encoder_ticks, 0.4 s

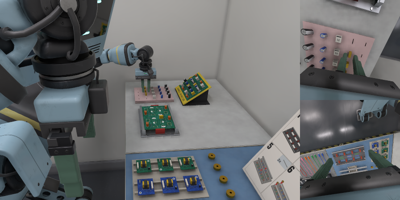R joints 47 128 30 102 141 -114 30, 317 -385 347, 0 0 -100, 0 100 0, 110. L joints 134 77 -88 102 -86 99 -65, 479 467 50, 1 0 -100, -100 0 -1, 19. Torso joints 255. Base. Camera 392 -643 570, 9 88 -47, 100 -10 1
2586,3503,2384,3211,3647,750,2394,110,3573,2929,1049,3213,1067,3171,1312,19,255,0,0,2048

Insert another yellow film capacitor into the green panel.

2586,3503,2384,3211,3647,750,2394,110,3557,2931,1044,3219,1059,3152,1314,19,255,0,0,2048
